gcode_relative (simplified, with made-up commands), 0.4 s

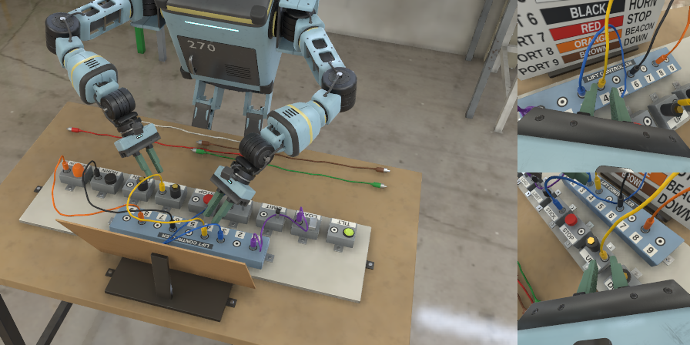R 615 -26 106, 33 55 -77, 86 -51 0, 23. L 721 176 102, 57 -40 -72, -57 -82 0, 23. Base. Camera 1641 486 1234, -69 -15 -71, -25 97 4

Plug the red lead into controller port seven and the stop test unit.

T1 G91 G1 X-43.4 Y-75.3 Z52.7 A-11.1 B2.7 C3.3 S23.1
T2 G91 G1 X-74.0 Y11.5 Z51.2 A9.8 B6.1 C-4.4 S23.5
